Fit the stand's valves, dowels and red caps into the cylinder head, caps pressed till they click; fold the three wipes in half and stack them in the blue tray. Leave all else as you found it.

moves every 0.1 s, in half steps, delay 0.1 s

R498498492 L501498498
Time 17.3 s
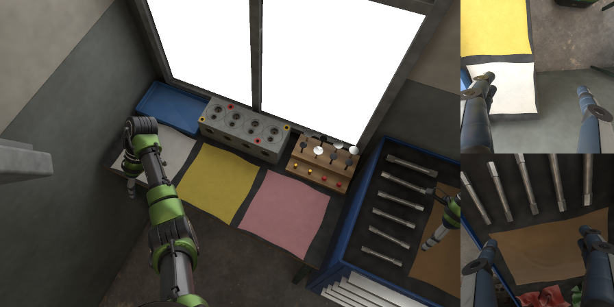C565 R625749309500600499557500582126t500425646i512574647m488574647e604656251 L413768353500600500443500418126t500575645i512426647m488426647e454706286

R498498492 L505496497500504500500
L512494499500512500500
L522490498500522500500
L533488499500532500500
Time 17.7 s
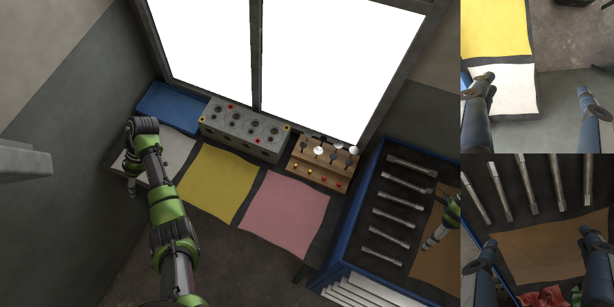C565 R625749309500600499557501582126t500425646i512574647m488574647e603657251 L414768353500600500438500422126t500575645i512426647m488426647e455707285

L539486498500538500500
L541486499500542500500
L541486499500542500500
L542486501502542499500
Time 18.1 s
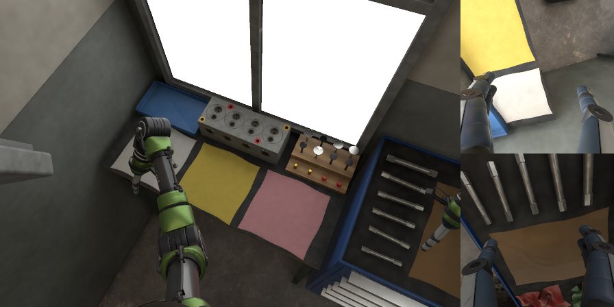C565 R625749309500600499557501582126t500425646i512574647m488574647e603657251 L421766353500600499421500438126t500575645i512426647m488426647e460712281

L542486501502540499500
L542486501500540500500
L542484501500540500500
L541486499500542500500
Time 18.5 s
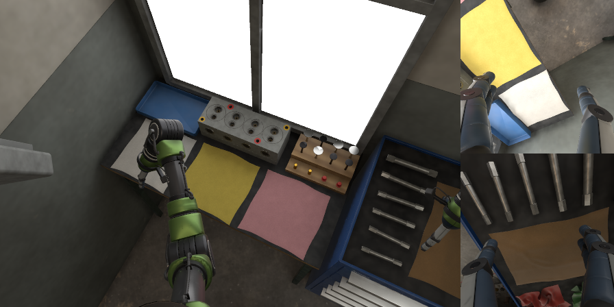C565 R625749309500600499557501582126t500425646i512574647m488574647e603657251 L428763354500600500409500459126t500575645i512426647m488426647e465715277

L541486499502542499500
L539486500500542500500
L540484502500542500500
L542486501500540500500
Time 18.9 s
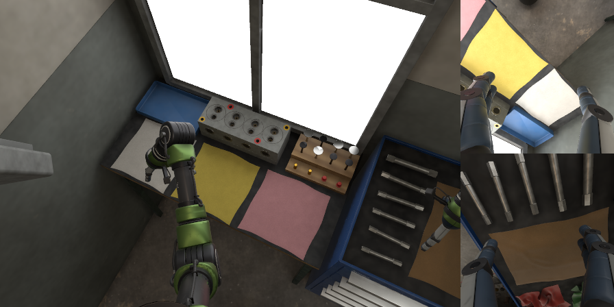C565 R625749309500600499557501582126t500425646i512574647m488574647e603657251 L435761354500600499401500484126t500575645i512426647m488426647e468717273

L543486499502540499500
L545484496502540499500
L548482493502542499500
L551480490500542500500
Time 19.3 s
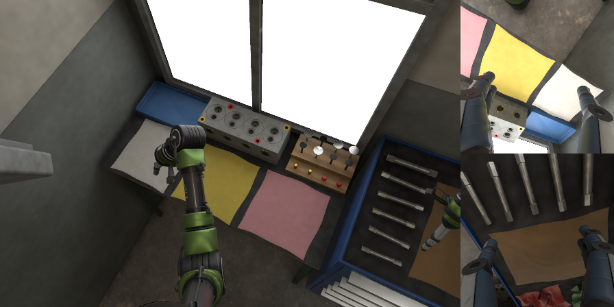C565 R625749309500600499557501582126t500425646i512574647m488574647e603657251 L443759354500600500400500508126t500575645i512426647m488426647e471720268

L558478484500542500500
L563476479500540500500
L568474475500540500500
L573470470500540500500
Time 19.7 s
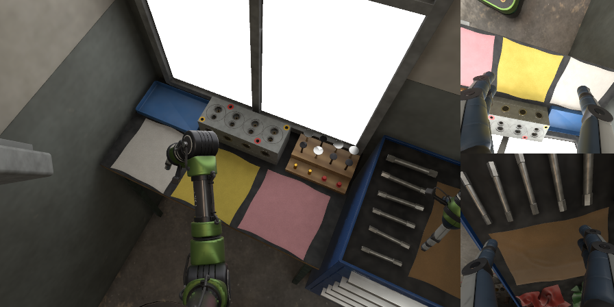C565 R625749309500600499557501582126t500425646i512574647m488574647e603657251 L453755351500600500405500532126t500575645i512426647m488426647e474722262

L576468467500542500500
L580466460499542498500
L586464458499542498500
L587464456499540498500
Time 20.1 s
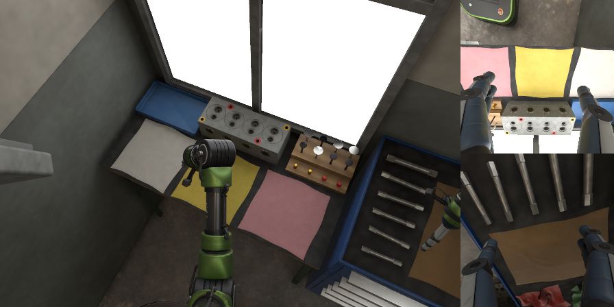C565 R625749309500600499557501582126t500425646i512574647m488574647e603657251 L467750345500600500416500555126t500575645i512426647m488426647e477724255

L589464455500540500500
L587464454500540500500
L589464453500542500500
L589464453499542498500
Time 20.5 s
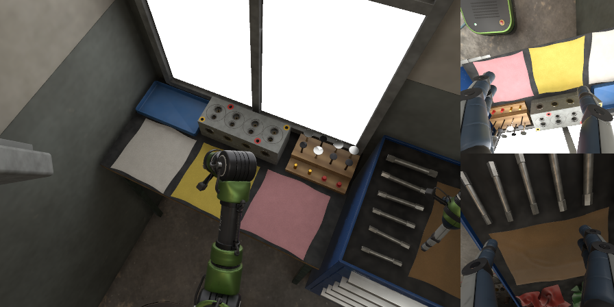C565 R625749309500600499557501582126t500425646i512574647m488574647e603657251 L482744338499600500432499574126t500575645i512426647m488426647e479726248

L587464456499542498500
L587462456499540498500
L587464456499540498500
L589462453499540498500
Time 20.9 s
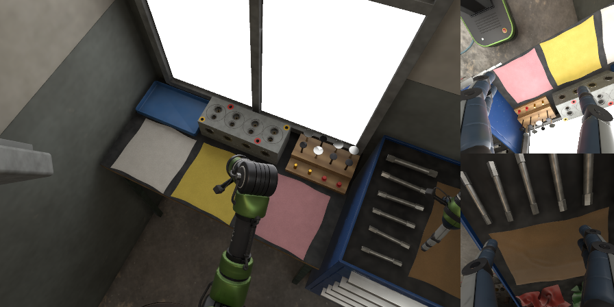C565 R625749309500600499557501582126t500425646i512574647m488574647e603657251 L497738330500600500452500588126t500575645i512426647m488426647e481726245

L587464456499542498500
L587464456499542498500
L584466457499540498500
L576468461499536498500
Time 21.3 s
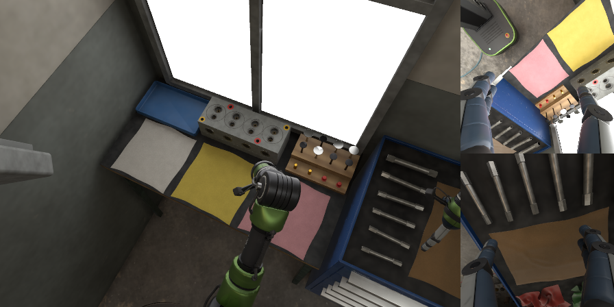C565 R625749308500600499557501582126t500425646i512574647m488574647e603657251 L512732323500600500476500597126t500575645i512426647m488426647e483726244

L561474467500528500500
L547478475500522500500
L529486484500514500500
L514492490
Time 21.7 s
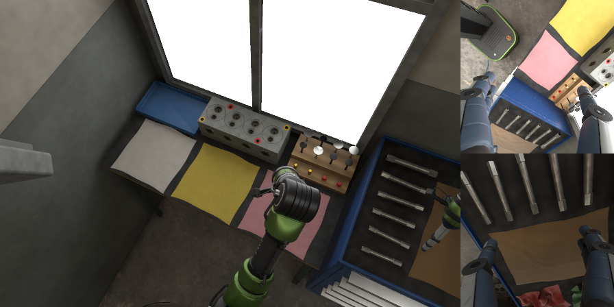C565 R625749308500600499557501582126t500425646i512574647m488574647e603657251 L521728318500600501490499600126t500575645i512426647m488426647e485726245

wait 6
L499498496
hold
hold
hold
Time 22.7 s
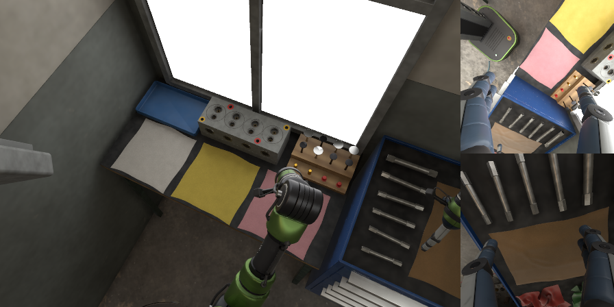C565 R625749309500600499557501582126t500425646i512574647m488574647e603657251 L522727318500600500491500600126t500575645i512426647m488426647e485726244

hold
R501496496502498499500
R504496501506494500500
R513496509511488501500
R521496515515482502500
R529494521521476503500
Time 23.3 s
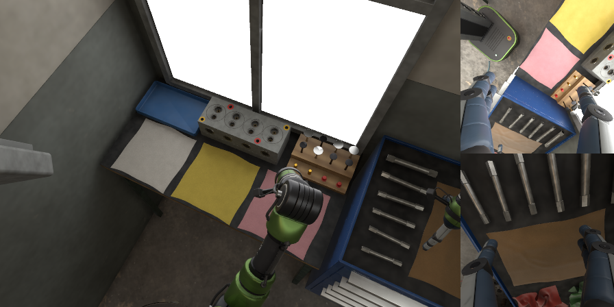C565 R627749310499600503554498584126t500425646i512574647m488574647e604658250 L522727318500600500491500600126t500575645i512426647m488426647e485726244

R536490526526470503500e512534482
R541486528530462502500e513538480
R547482527531454500500e512552474
R550474526533448499500
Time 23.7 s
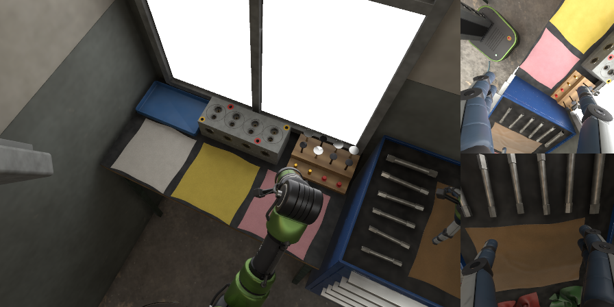C565 R633748316495598518537485592126t500425646i512574647m488574647e606665247 L522727318500600500491500600126t500575645i512426647m488426647e485726245

R555470518534442497500
R556464510533438493500
R557462495530434490500
R558456484527430486500
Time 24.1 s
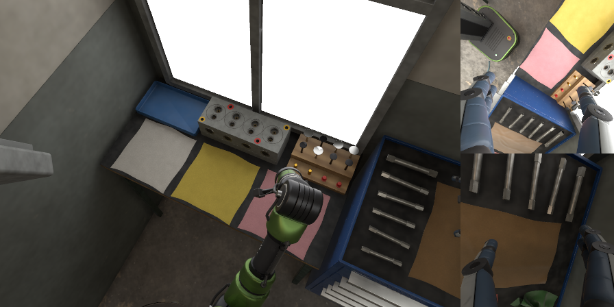C565 R643743320488593534504466594126t500425646i512574647m488574647e608675241 L522727318500600500491500600126t500575645i512426647m488426647e485726244

R558454470523428484500
R558452455518426481500
R556452439511426478500
R555452427504428476500
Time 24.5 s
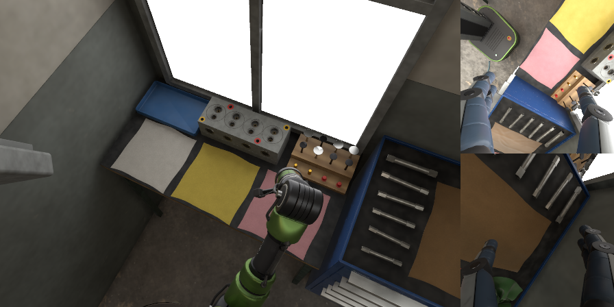C565 R653735315481590539461457581126t500425646i512574647m488574647e610685234 L522727318500600500491500600126t500575645i512426647m488426647e485726244

R552452416499430473500
R549454406495434472500
R547454396488438472500
R544456393484444471500
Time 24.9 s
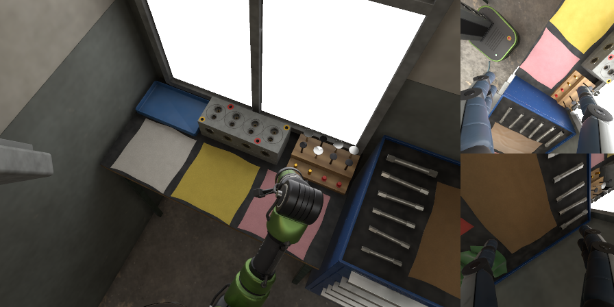C565 R662727300481593531426466557126t500425646i512574647m488574647e610693225 L522727318500600500491500600126t500575645i512426647m488426647e485726245

R537456393482450472500
R532458394481456474500
R529460399479462477500
R523464409478468481500
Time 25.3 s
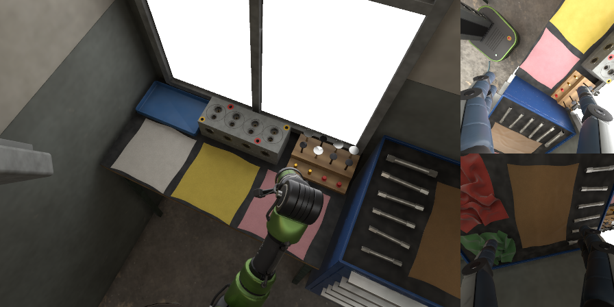C565 R669719282489598516408484535126t500425646i512574647m488574647e609700218 L522727318500600500491500600126t500575645i512426647m488426647e485726245

R519468418479474483500
R513474432482478486500
R510478445487484489500
R506484461490490494500
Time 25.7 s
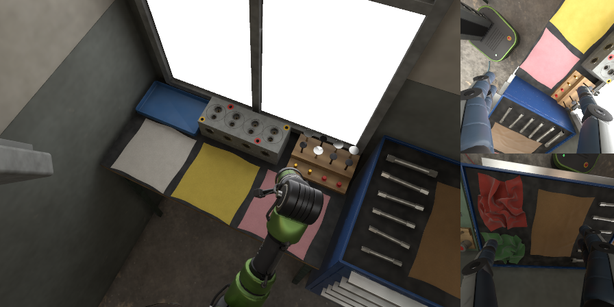C565 R673714268498600503402497521126t500425646i512574647m488574647e608704214 L522727318500600500491500600126t500575645i512426647m488426647e485726245

R502490477495494495500
hold
hold
hold
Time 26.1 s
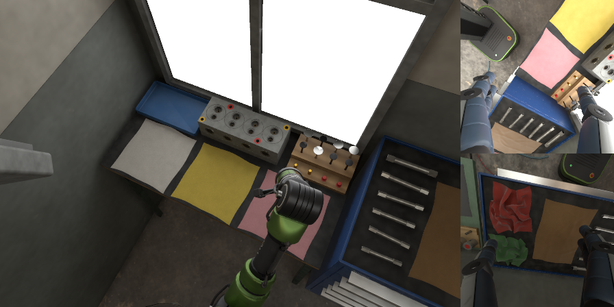C565 R673713264500600500402500517126t500425646i512574647m488574647e607705213 L522727318500600500491500600126t500575645i512426647m488426647e485726245

hold
hold
R497498497
hold
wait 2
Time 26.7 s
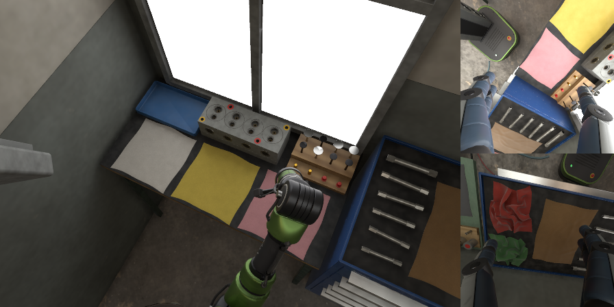C565 R673713264500600500402500517126t500425646i512574647m488574647e607705213 L522727318500600500491500600126t500575645i512426647m488426647e485726245

hold
B501506501
B503519503
B504534505
B506546507
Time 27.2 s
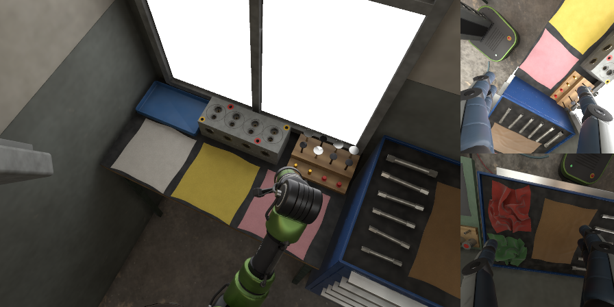C565 R671713266500600501401500517126t500425646i512574647m488574647e602705219 L519727320499600501491499600126t500575645i512426647m488426647e480726249

R482492511 B507555509
B508560511
B508561511
B507558510
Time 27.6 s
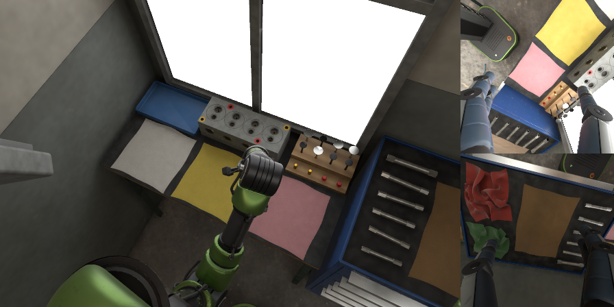C565 R649712289501600500401501514126t500425646i512574647m488574647e583705238 L496728337500600500488500599126t500575645i512426647m488426647e460726264

L506496492500500500500 B506551508
B505540506
B504527504
R506502492501500502500 L506496492 B502512502
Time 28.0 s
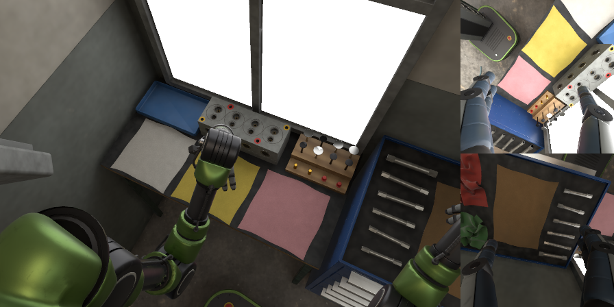C565 R632712304501600500401501512126t500425646i512574647m488574647e569705250 L478728350500600500486500599126t500575645i512426647m488426647e446726275

B500503501
hold
B500502500
B501503501
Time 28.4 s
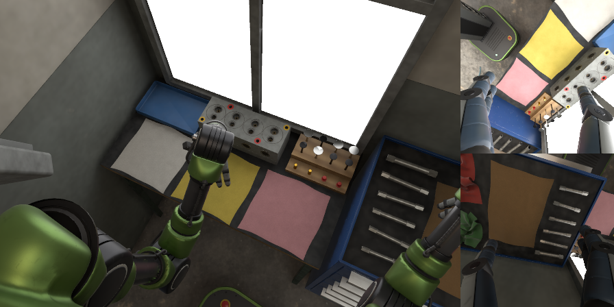C565 R632713305500600500401500512126t500425646i512574647m488574647e569705251 L478727350500600500486500599126t500575645i512426647m488426647e445726276

B501505501
B501506501
B501507501
B501507501
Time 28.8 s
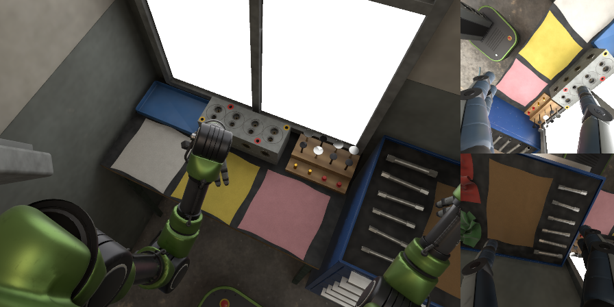C565 R629713307500600500401500511126t500425646i512574647m488574647e567705253 L475727352500600500485500599126t500575645i512426647m488426647e443726277

B501507501
B501508501
B501508501
B501509502
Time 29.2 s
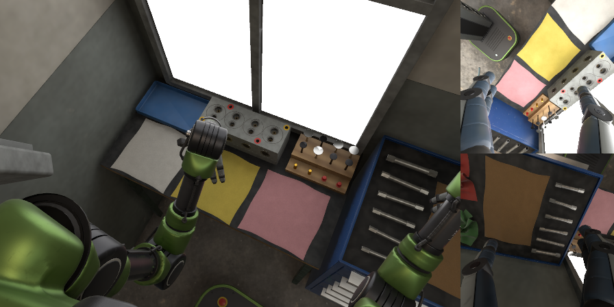C565 R627713309500600500401500511126t500425646i512574647m488574647e564705255 L473727353500600500485500599126t500575645i512426647m488426647e440726279

B501510502
B502511502
B502511501
B502511502
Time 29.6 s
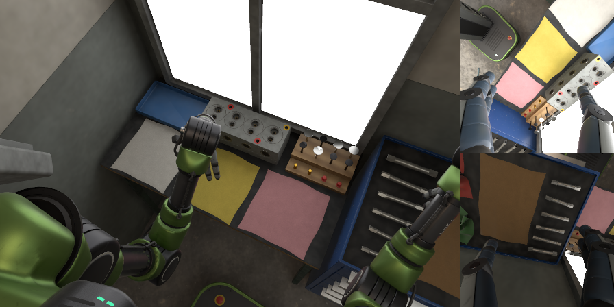C565 R623713313500600500401500511126t500425646i512574647m488574647e561705259 L469727356500600500484500599126t500575645i512426647m488426647e437726282

R499498498 B501511502
B501511502
B501511502
B502511502
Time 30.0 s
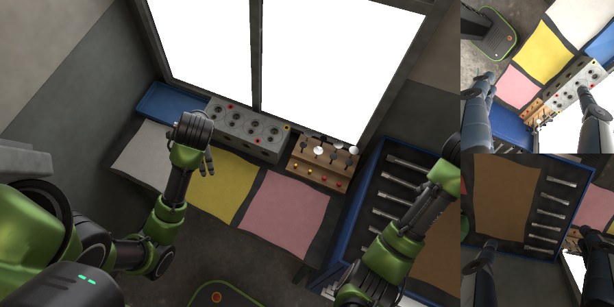C565 R619713317500600500401500510126t500425646i512574647m488574647e557705262 L465727359500600500484500599126t500575645i512426647m488426647e433726284

B502511502
B502511502
B501511502
B501510501
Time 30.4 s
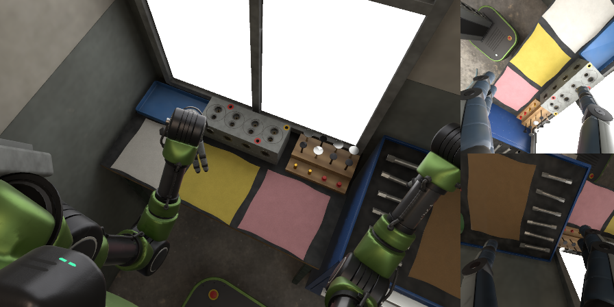C565 R615713321500600500400500510126t500425646i512574647m488574647e553705266 L460727362500600500483500599126t500575645i512426647m488426647e429726287

B501510501
B501509501
B501508502
B501507502
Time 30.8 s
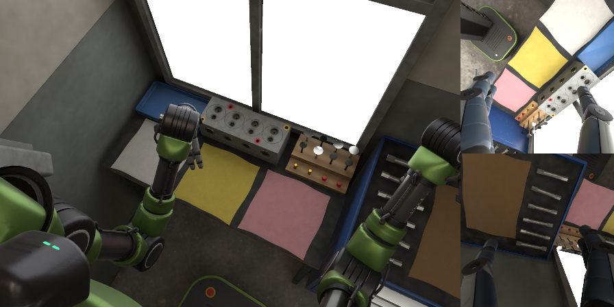C565 R611713323500600500400500509126t500425646i512574647m488574647e550705268 L456727365500600500483500599126t500575645i512426647m488426647e426726289

B501507501
B501506501
B501505501
B501504501
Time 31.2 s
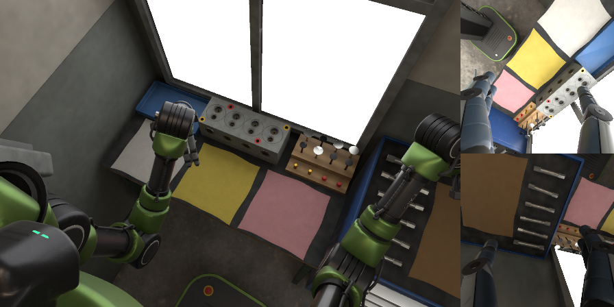C565 R609713326500600500400500509126t500425646i512574647m488574647e548705270 L454727366500600500483500598126t500575645i512426647m488426647e423726291

B500504500
hold
hold
hold
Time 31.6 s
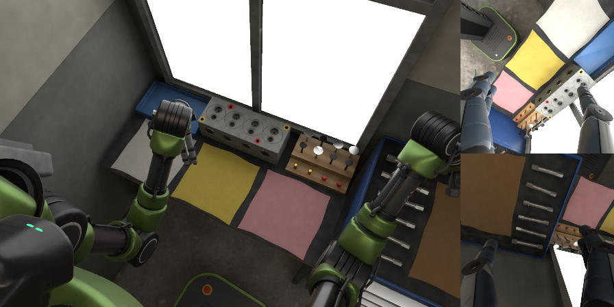C565 R608713327500600500400500509126t500425646i512574647m488574647e547705271 L453727367500600500483500598126t500575645i512426647m488426647e422726291

hold
hold
hold
hold
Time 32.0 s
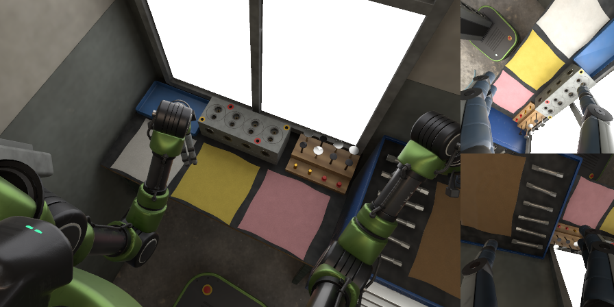C565 R608713327500600500400500509126t500425646i512574647m488574647e547705271 L453727367500600500483500598126t500575645i512426647m488426647e422726291

hold
hold
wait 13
R489500507503494505500
R478504518507488511500
